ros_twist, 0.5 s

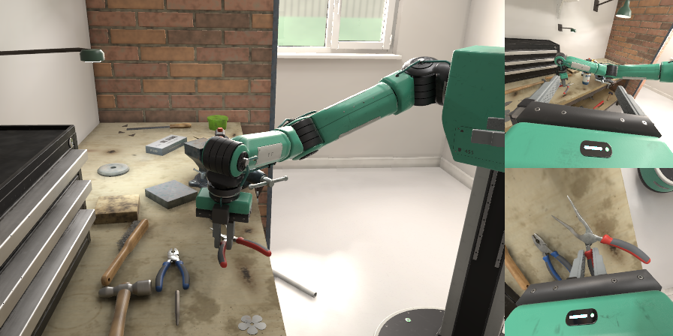R 748 -396 69, -6 -9 -99, -53 85 -4, 15. L 569 33 373, 4 -100 -7, -100 -4 -3, 110. Camera 1328 167 557, -72 -60 -36, -65 76 2

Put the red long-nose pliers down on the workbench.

right_twist: {linear: {x: 0.008, y: -0.003, z: -0.084}, angular: {x: 0.00, y: 0.06, z: -0.03}}
right_gripper: {position: 0.000}
left_twist: {linear: {x: -0.001, y: 0.001, z: 0.000}, angular: {x: 0.00, y: 0.00, z: 0.00}}
left_gripper: {position: 0.110}
